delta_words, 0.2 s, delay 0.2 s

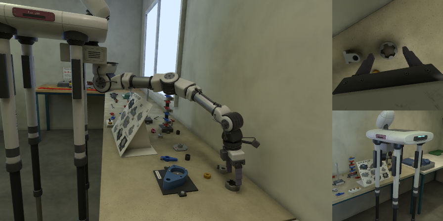R 298 404 708, 19 98 1, 7 -1 -100, 80. Base. Camera 456, 2 22 98, 100 -7 0

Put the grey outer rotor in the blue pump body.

R down 25 near 1 tipaway 0 B500500500
